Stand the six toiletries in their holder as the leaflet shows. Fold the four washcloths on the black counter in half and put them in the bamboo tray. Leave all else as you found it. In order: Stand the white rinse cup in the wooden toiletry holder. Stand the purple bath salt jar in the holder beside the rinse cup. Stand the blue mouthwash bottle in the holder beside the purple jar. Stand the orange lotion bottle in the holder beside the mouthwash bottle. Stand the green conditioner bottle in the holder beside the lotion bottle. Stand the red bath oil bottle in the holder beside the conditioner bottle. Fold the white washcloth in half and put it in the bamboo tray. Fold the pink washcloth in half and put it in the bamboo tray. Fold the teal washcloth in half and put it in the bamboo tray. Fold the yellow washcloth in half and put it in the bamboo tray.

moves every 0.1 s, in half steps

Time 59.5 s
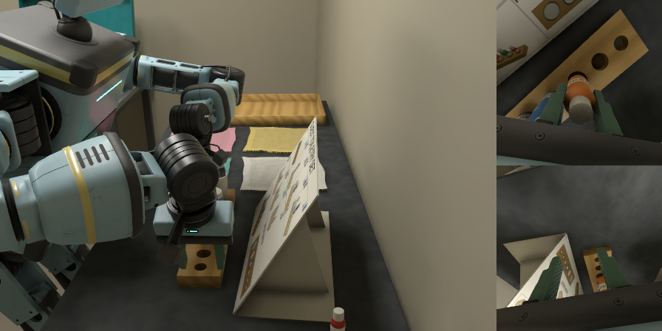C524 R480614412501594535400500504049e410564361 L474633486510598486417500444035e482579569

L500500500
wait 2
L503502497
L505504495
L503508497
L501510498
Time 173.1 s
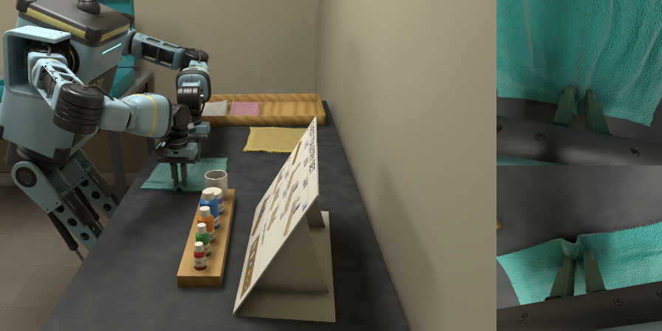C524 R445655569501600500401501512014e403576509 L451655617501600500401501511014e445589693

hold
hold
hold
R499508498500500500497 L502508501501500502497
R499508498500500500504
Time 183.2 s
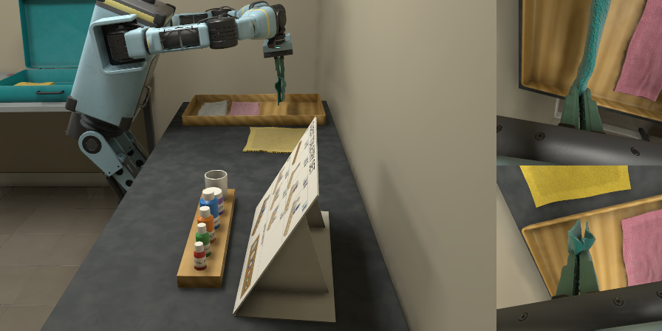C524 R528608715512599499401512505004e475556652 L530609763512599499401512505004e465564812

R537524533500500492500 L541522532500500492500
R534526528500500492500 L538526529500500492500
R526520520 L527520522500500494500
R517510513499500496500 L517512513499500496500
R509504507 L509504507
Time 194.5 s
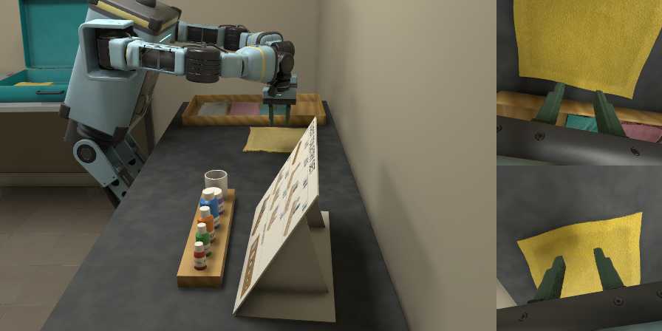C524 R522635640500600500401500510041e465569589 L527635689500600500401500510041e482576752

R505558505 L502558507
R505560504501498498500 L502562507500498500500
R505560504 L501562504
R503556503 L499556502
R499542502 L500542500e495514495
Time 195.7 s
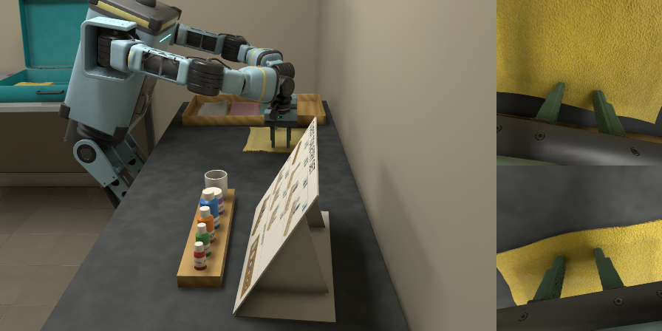C524 R523653641500600500400500509041e466579593 L527654690500600500400500509041e480586750

R500508500 L500506500
R500508500 L500508500
R500508500 L500508500
R500508500 L500508500
R500508500 L500508500
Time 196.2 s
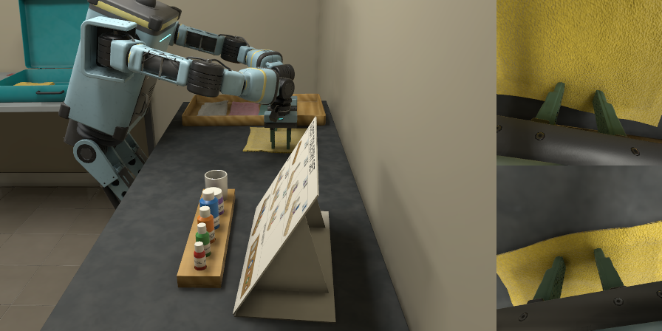C524 R523655641501600500400501509041e466580594 L527655690500600500400500509041e480587749

R500510500 L500508500
hold
R500508500 L500508500
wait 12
R500508500500500500496 L500508500500498500496
hold
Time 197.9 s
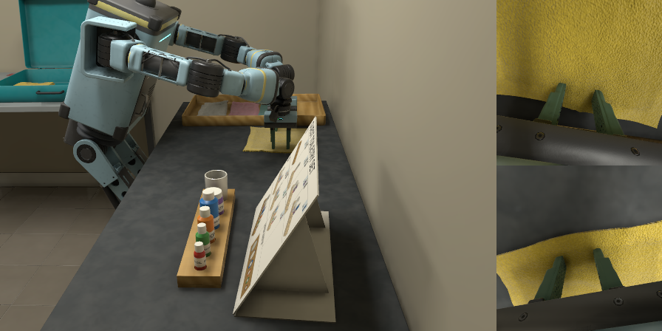C524 R523655641501600500400501509038e466580594 L527656690500600500400500508038e480587749

L500508500500500500500
hold
R500508500500500500495 L500510500500500500496
hold
hold
L500508500
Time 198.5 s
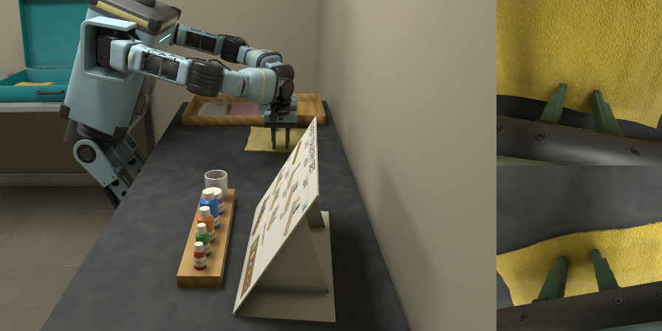C524 R523655641501600500400501509034e466580594 L527656690501600500400501509035e480587749

R501508498501500502496 L500508500500500500495
hold
R501508498500500500500
hold
R501510498500500500495 L502508501499500502495
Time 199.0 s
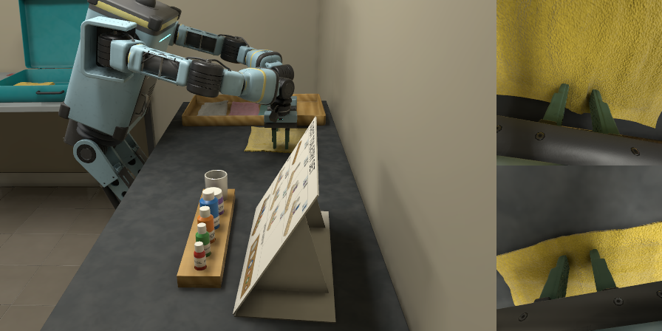C524 R523655641501600500400501509030e466580594 L527656690501600500400501509030e480587749

hold
hold
hold
R498508499499500502495 L501510502500500500495
hold
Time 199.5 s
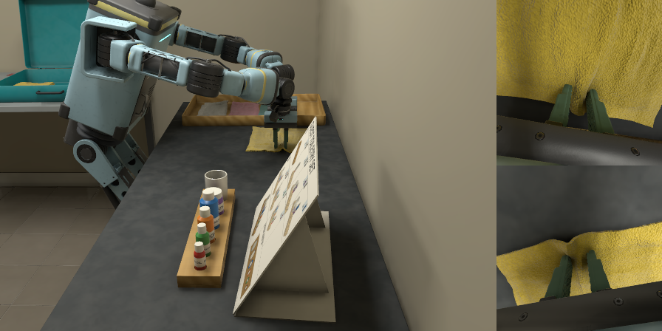C524 R523655641500600500400500509022e466580594 L527656690500600500400500509022e480587749

R501510498 L499508502
hold
R499510498500500500496 L501510502500500500496
hold
R498508499 L499508502
hold
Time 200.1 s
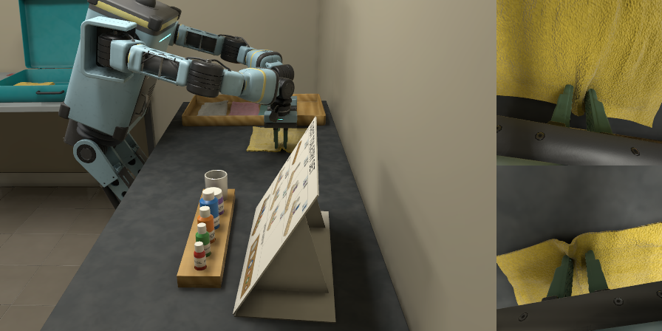C524 R523655641501600501400501509019e466580593 L527656690501600499400501509018e480587750

R498510499499500502495 L501510502502500501495
hold
L499508502
hold
R501510498500500500495 L499508502500500500496
L499510502
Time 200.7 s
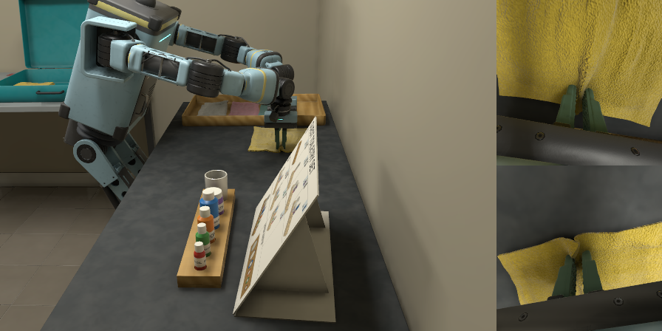C524 R523655641501600501400501509010e466580593 L527656690501600500400501509011e480587750

R498508499
hold
R501510498499500502497 L501508502501500502497
L501508502501500502504
hold
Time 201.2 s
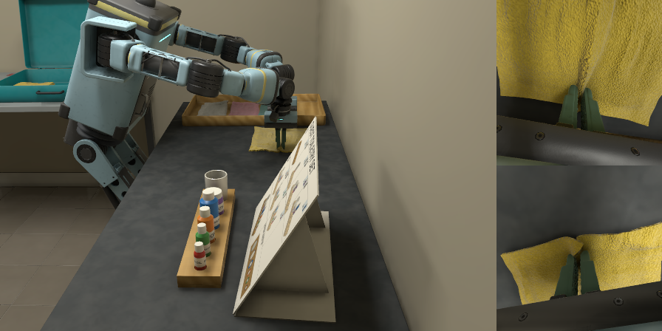C524 R523655641500600500400500509006e466580594 L527656690500600500400500509007e480587749

hold
R498510499500500500497 L499510502500498500492
hold
L499508502500500500497
hold
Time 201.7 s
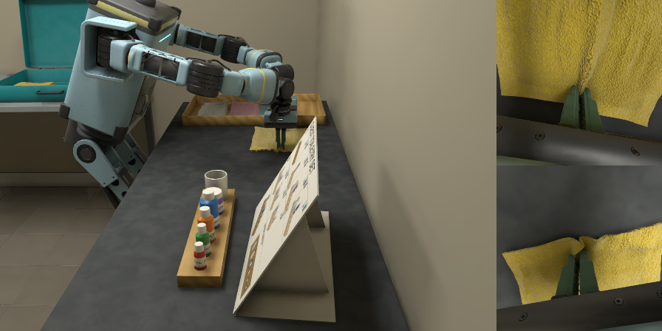C524 R523655641501600501400501509004e466580593 L527656690501600500400501509004e480587750

L499510502
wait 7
R499502498 L499500502
R499490498 L499490502501500502500
R501472498 L501472502
R500454500 L502454501
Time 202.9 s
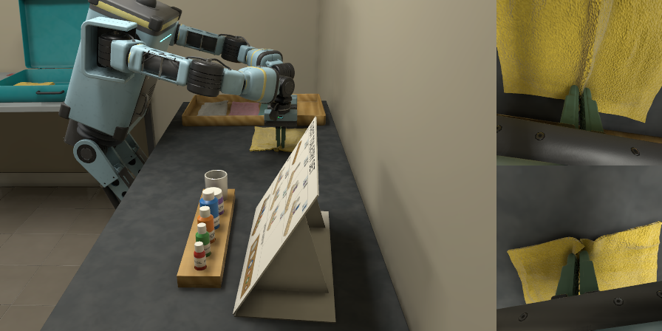C524 R524652641501600501400501509004e466578593 L527653690500600500400500509004e480586750

R498446499 L499446502
R498446499498500501500 L498446501
R502444501 L500444500
R500446500 L499446502
R501444498 L501444502
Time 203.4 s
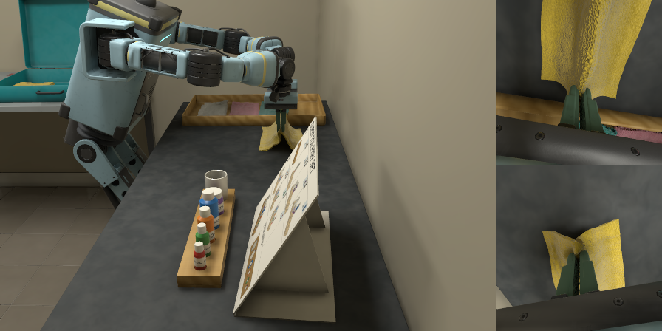C524 R523637641500600500400500509004e466571591 L527638690500600500400500509004e482579752

R500444500 L500444500e506466502
R500444500 L500444500e504464499
R501446498499500502500 L500446500
R501446498 L500444500
R500446500 L499446502501500502500
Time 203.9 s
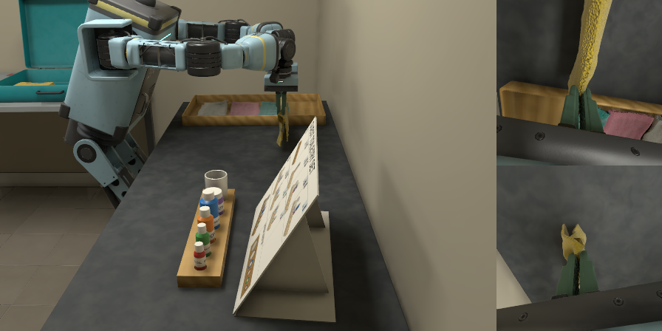C524 R523622641500600500400500509004e466564590 L528622690500600500400500509004e483570753

R499446502 L499446504
R500450506 L500450506
R503462519 L503462519
R505474535 L505474535
R506488547 L508486548
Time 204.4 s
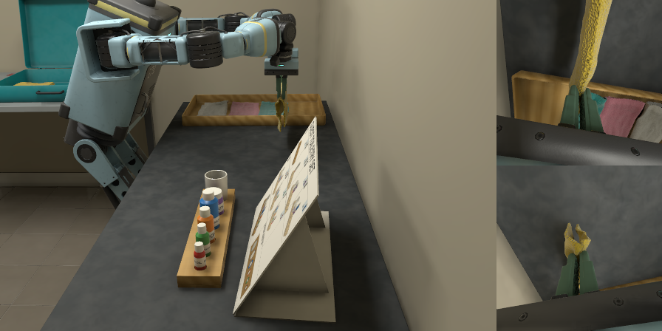C524 R524610645500600500400500509004e467558594 L528610694499600500400499509004e483565756

R506490554 L508490554
R506494554 L506494555e497492547
R506494547 L505494551
R505496536 L504496538
R504496522 L504496524
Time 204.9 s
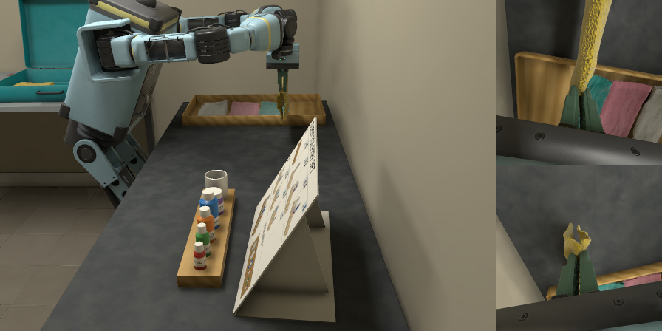C524 R526608658500600500400500509004e472557604 L530608707499600500400499509004e482564767

R502500509
hold
hold
L499500502 B500501500
B500504502
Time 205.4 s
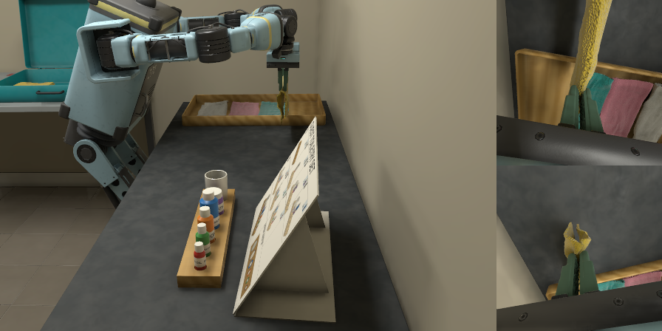C524 R526607659500600500400500509004e472557606 L530608708499600500400499509004e482564768

B500511506
B501518510
L500502506500500500500 B501525513
B502529515
B502532516
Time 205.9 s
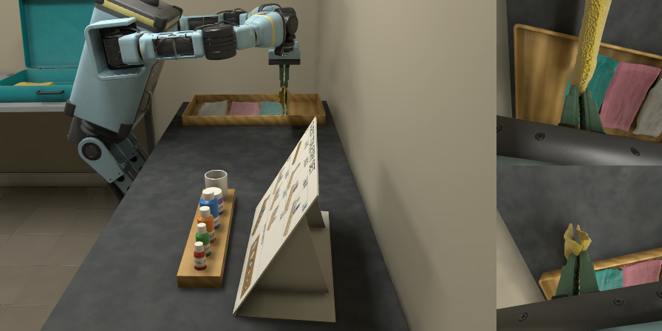C524 R528608675500600500400500505004e476557619 L530608725499600500400499505004e480564782

R500500500 B501533517
B501532517
B501529516
B501523513
B501517509
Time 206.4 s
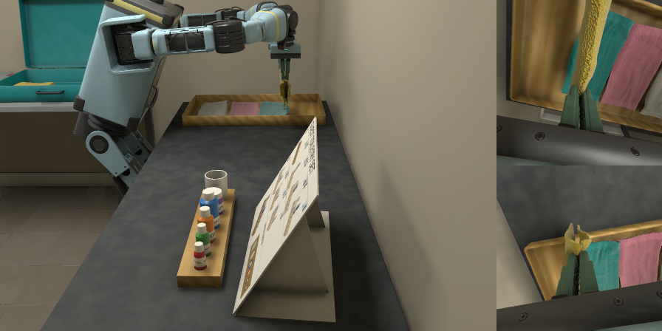C524 R530608701500600499400500499004e482557642 L530608750499600500400499499004e476564804

B501510505
hold
hold
hold
hold
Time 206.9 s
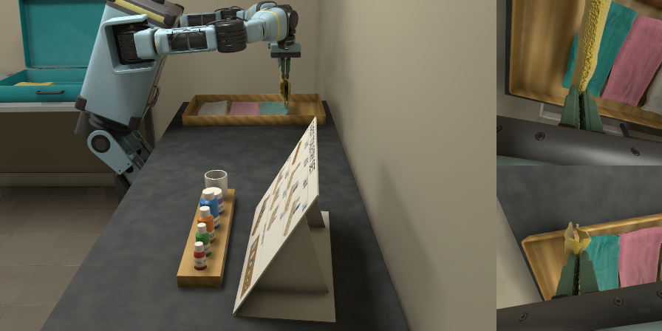C524 R531608704500600500400500499004e483557645 L529608753499600500400499499004e475564807

hold
hold
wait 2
R500500500 L500500500
hold
hold
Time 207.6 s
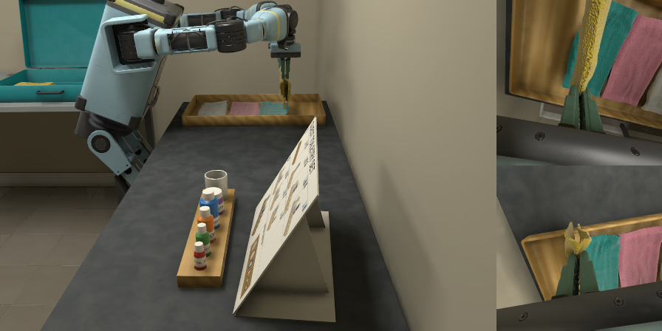C524 R531608704500600500400500499004e483557645 L529608754499600500400499498004e475564807

hold
hold
hold
hold
hold
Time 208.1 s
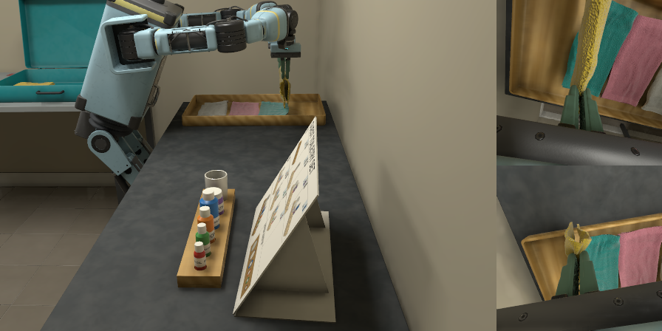C524 R531608704500600500400500499004e483557645 L529608754499600500400499498004e475564807

hold
R506500502501500498500 L507500504501500498500
R513500506499500496500 L515500506499502496500
R525502513500502492500 L528502512500502492500
R535502518499504487500 L538502519501502488500
R540502519500504485500 L546502521500502485500
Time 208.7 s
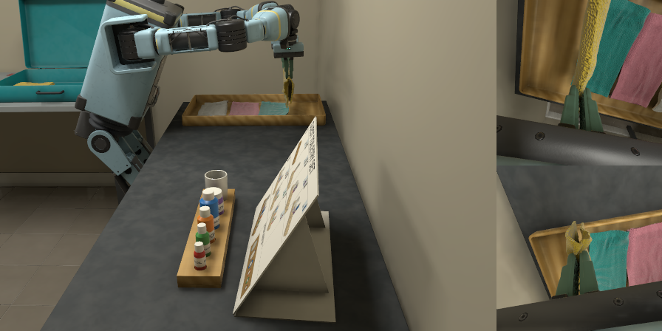C524 R536608707505600500400505500004e483557649 L535608756504600500400504500004e476564807

R542500522500502484500 L548500521500502485500
R544502522500502484500 L549500520500502485500
R544502520500502484500 L549500520500502484500
R542502522500504485500 L546502521498504483500
R542500522500504484500 L546502521498504483500
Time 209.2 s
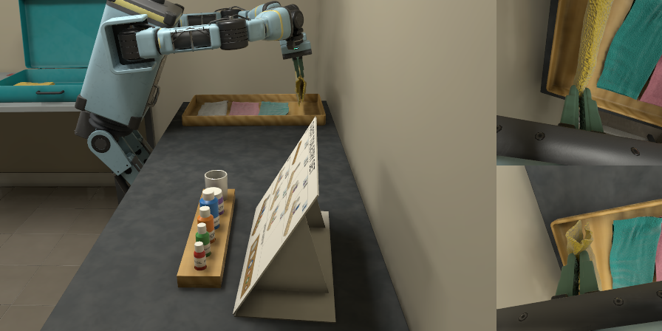C524 R547608713519598499402519503004e484558657 L548609761518598499402518503004e476564807

R542500522498502483500 L548500521500502484500
R542502520498502483500 L549500520500502484500
R539510517500504484500 L545506517500504484500
R535518516500502485500 L541514515500502484500e500504500
R530526512500500485500 L536524512500502484500
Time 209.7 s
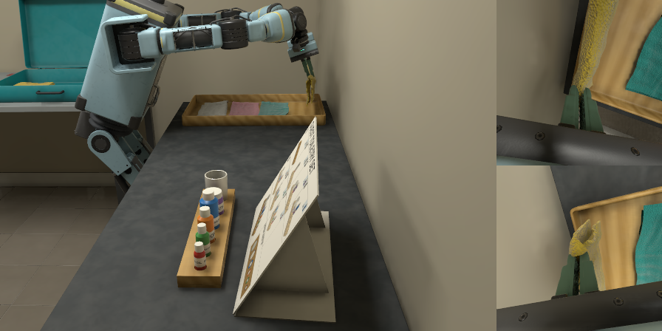C524 R558610718532595498406532505004e484559666 L560611767532595499405532505004e476565806

R526532509500500485500 L528532510498500485500
R524538504499500487500 L525540507497500487500
R520534503499500489500 L524536504499500489500
R514524502 L516526500500500492500
R508516500501500496500 L509516498
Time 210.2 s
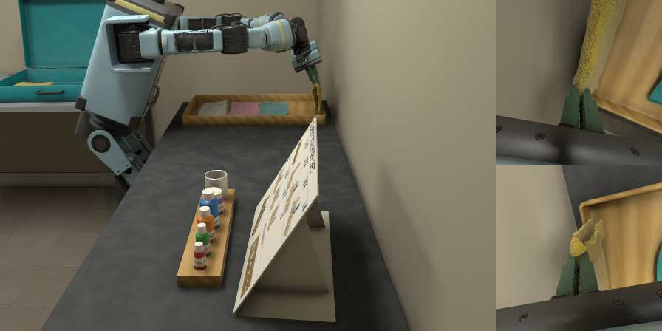C524 R564619719541591498409541505004e484564669 L567620768541591498409541505004e476571806

R504506499 L504508499
hold
hold
L499500502501500498500
hold
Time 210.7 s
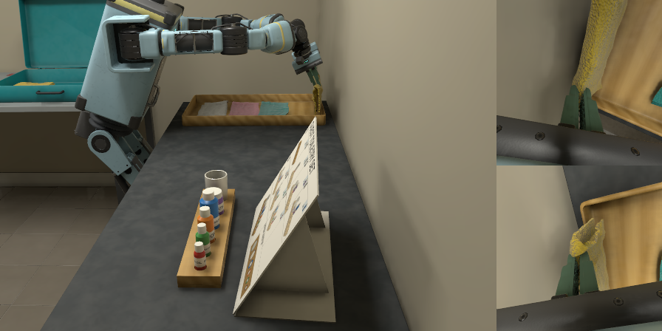C524 R564620719542591498409542505004e484565669 L567621768542591498410542505004e476571805

L500500500
hold
hold
hold
hold
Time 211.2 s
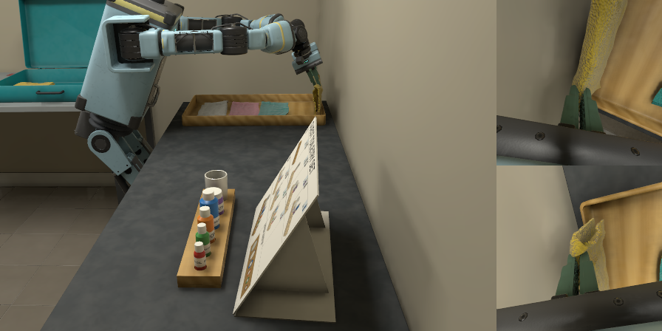C524 R564620719542591498409542505004e484565669 L567621768542591498410542505004e476571806

hold
hold
hold
R500504500498502499500 L500504500
R502510499 L502510501
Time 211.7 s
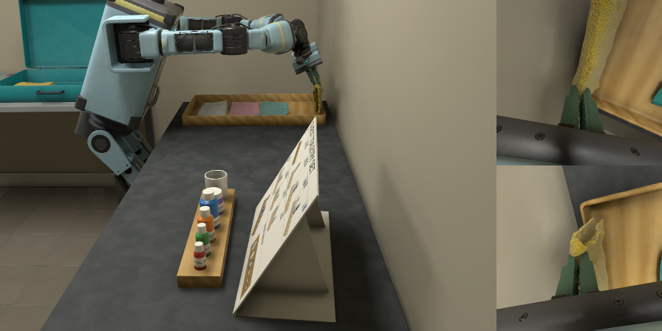C524 R564620719542591498409542505004e484565670 L567621768542591498410542505004e476571806

R498520499 L498520499
R494526500 L494526500
R485528500501500498500 L485526500
R479524500501500496500 L479524500499500498500
R475524501 L475524501499500496500
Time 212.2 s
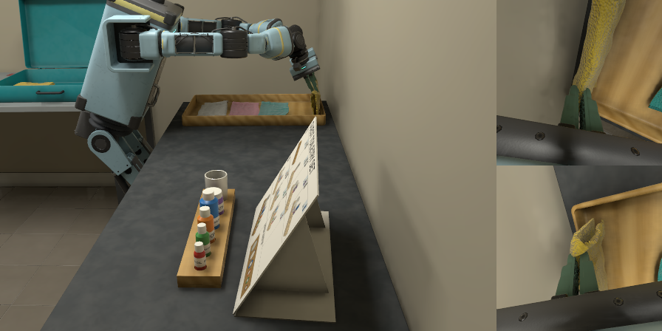C524 R562627719543590497410543505004e484568667 L564627768543590498410543505004e474575809

R475524501499500496500 L474522503
R475522501 L474522503499500496500e490506530
R475524499499500496500 L475524501
R475524499 L475524499499500496500
R477524500499502496500 L475526501499500496500
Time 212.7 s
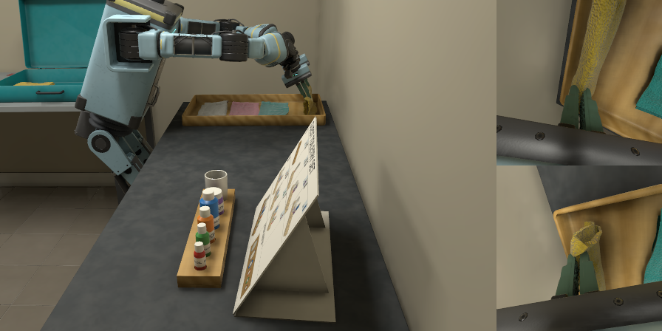C524 R555633719546589497411546505004e484570661 L558634769546589497411546505004e471578817

R477524502 L477524502499500496500
R477526502499500496500 L477526502499500496500
R477524500500500494500 L477526502501500496500
R477526500 L475526499501500496500
R477526500501500496500 L477524500499500496500
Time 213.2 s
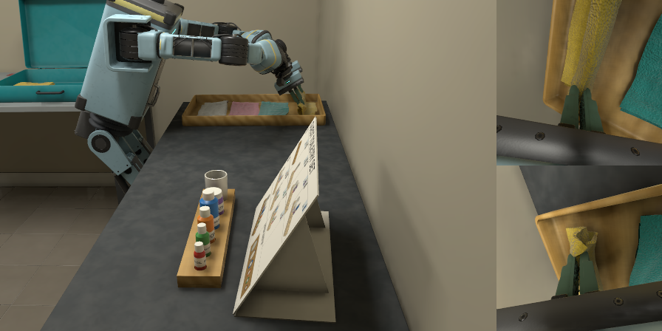C524 R548640720550587496413550505004e484572658 L551641769549587497413550505004e468582822

R479526502 L479524502499500496500
R479526502499500496500 L477526502
R477526500499500496500 L477528502501500496500
R477524500 L479526500
R479522500501500498500 L479524500499500498500
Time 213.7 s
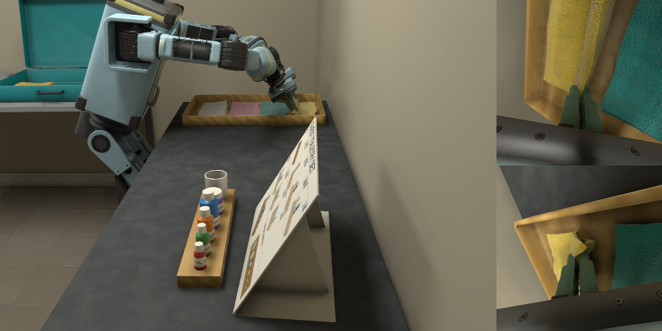C524 R542647720552585497415552505004e483576656 L545648769552585497415552505004e464586826

R485518500 L485516500
R492512500 L490510499
L496504501
R498502499
hold
hold
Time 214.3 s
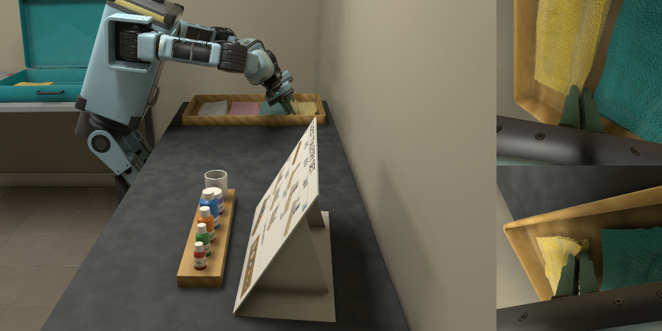C524 R540650720553585497415553505004e483577655 L542650770553585497415553504004e463588828

hold
R496498501 L496498499
R492498500 L492498500
R492498500 L491498502
R492498500498500499510 L491500502500500500510
R494498500498500499508 L494498500500500500508
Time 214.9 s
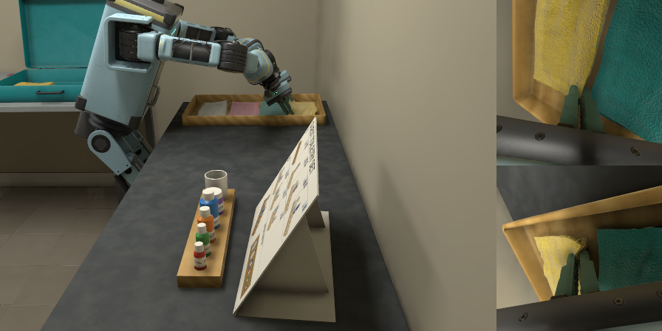C524 R538649720553585497415553505012e483577655 L541650770552585497415553504012e462588829

R496496501500500500506 L496496499500500500506
R498494499 L498494499
R498492499500500500507 L498494501500500500506
R498494501 L498494501
R498494501 L498494499
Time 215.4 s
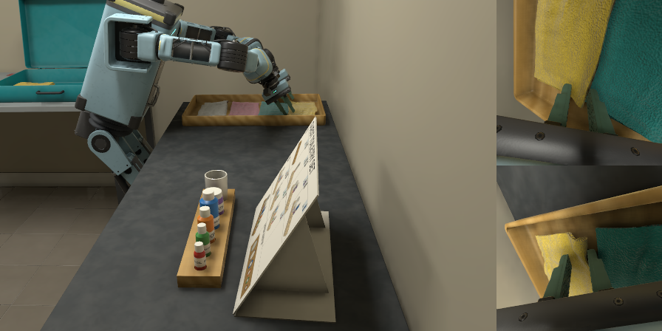C524 R537648721553585496415553505024e483576654 L540648770553585497415553504023e462587830

R498494501 L498494499e503490503
R498494499 L496494499
hold
L500498500500500500503
hold
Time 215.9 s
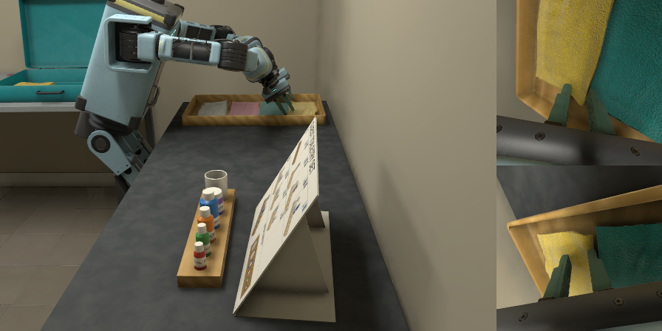C524 R537647721553585497415553505024e483576654 L539647770553585497415553504024e462586830

hold
hold
hold
R494492500500500500503 L494494500
R487484501500500500504 L489484501
R481468501 L481468503501500498503
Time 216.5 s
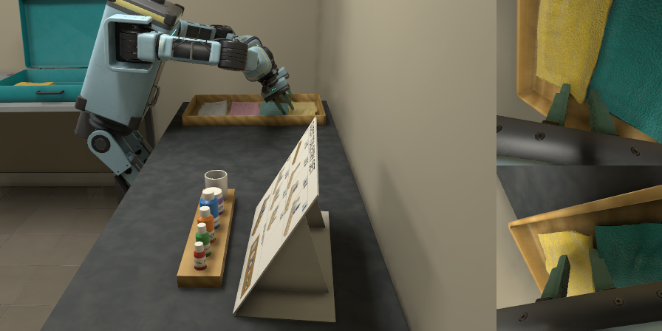C524 R535645721553585496415553505028e483575653 L538646770553585497415553505026e462585831

R473456501500500500504e501468488 L472456503500500500506
R468448502499500502500e501462488 L468450502501500502500
R468448502500500506511 L468448502500500506517
R467450499501500513500 L466450503500500515500
R467448499501500519511 L467446506501500519519
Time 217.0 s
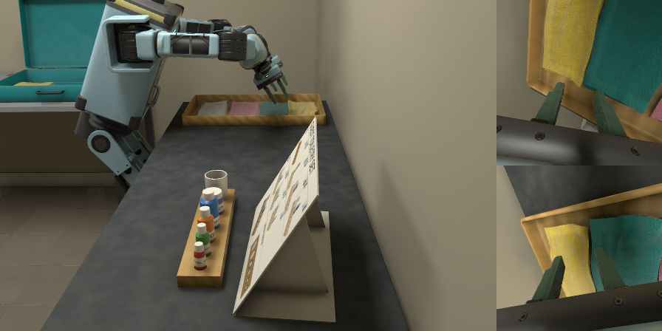C524 R527632721549587497413549505043e484566650 L530632770548587497413548504043e460579836

R467446499502500523500 L468446504502500521500
R469446500502500523510 L468448504502500523511
R467448499500500523500 L468448504502502523500
R467446499500500523511 L468448504502500523511
R467446499500500523500 L468446504502500523500
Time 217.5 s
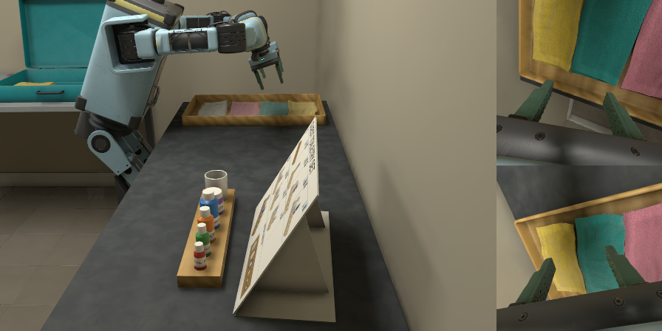C524 R518617721529596498405529506076e483559648 L521618772529596498405529505076e461570836

R467444499502500523511 L467446506502500523511
R467446499502500523500 L467446506502500521500e506464493
R467444499500500523510 L467446506502500521509
R467446499500500521500 L470448504502500521500
R471452500501500519503 L472452505500500521504
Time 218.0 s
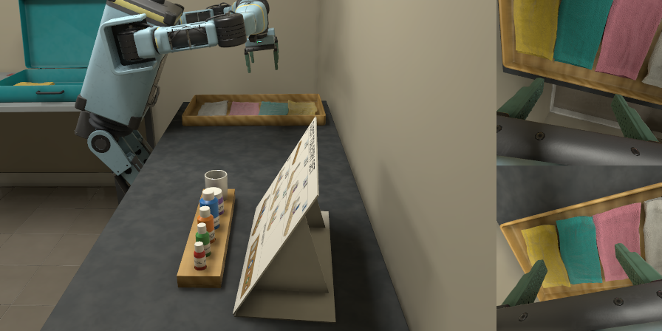C524 R509602721509600500401509506097e483553648 L512603773509600500401509506096e463562834

R480464499500500515500 L479464502500500515500
R485476500501500511500 L485478502501500511500
R494490500 L494490500
hold
R500500500 L500500500
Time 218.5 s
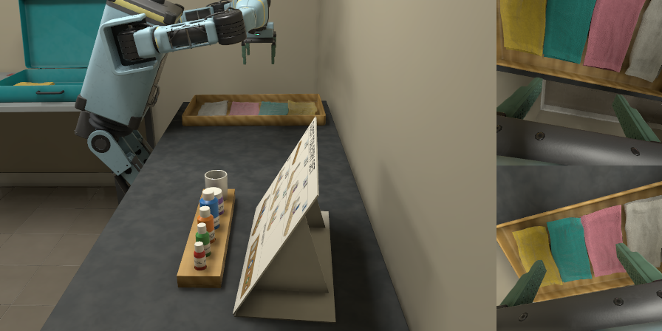C524 R506596721501600501400501506100e482551648 L509597773500600500400500506100e463559833

hold
hold
hold
hold
hold
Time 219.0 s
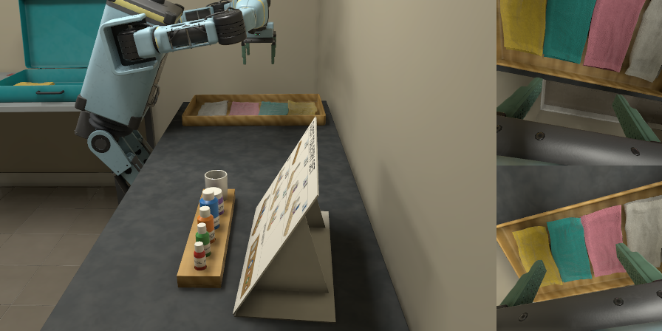C524 R506596721501600500400501506100e482551648 L509597773500600500400500506100e463559833

hold
hold
hold
hold
hold
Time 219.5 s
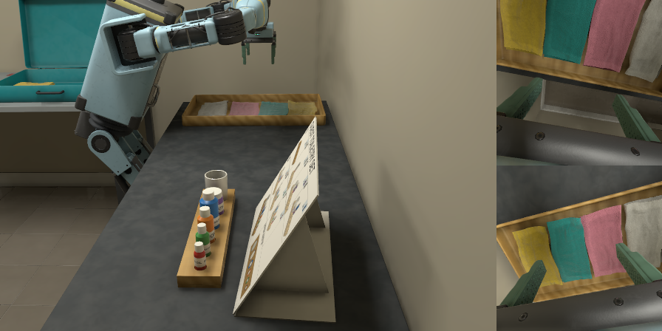C524 R506596721501600500400501506100e482551648 L509597773500600500400500506100e463559833

done
